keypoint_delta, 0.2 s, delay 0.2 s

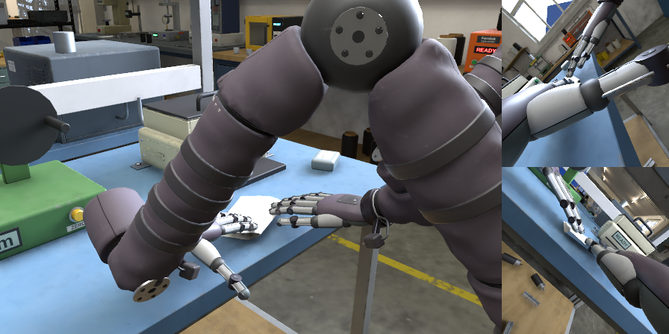R 132 455 694, -18 94 28, -74 -32 59, 31, tips 62 118 83, 27 159 110, 5 170 117, -18 161 111, -41 136 96. L -71 451 613, 10 95 29, -58 29 -76, 114, tips 138 6 31, 27 -159 110, 4 -171 116, -18 -161 111, -41 -135 98. Camera 1300, 0 37 93, 100 0 0

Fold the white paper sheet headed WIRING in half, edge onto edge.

R499503503516501485521513481t500500500i500500500r500500500l500500501 L510506501489496488492512491t500500500i500500500m500500500r500500500l500499499
